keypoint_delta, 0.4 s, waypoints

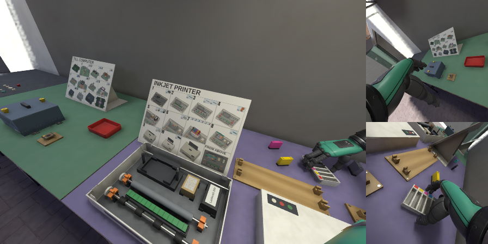R 578 410 333, -2 100 -2, -98 -1 17, 82, tips 14 -1 124, 24 95 125, 6 95 126, -10 40 66, -22 40 59. L -520 65 205, -12 94 32, 32 34 -89, 96, tips 15 12 123, 21 -106 124, 4 -106 125, -13 -107 122, -28 -104 102. Base. Camera 440, 3 56 83, 100 -6 0

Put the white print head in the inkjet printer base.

R500500501490501501510501498t501506500i500493500m500495500l500500500 L500500500
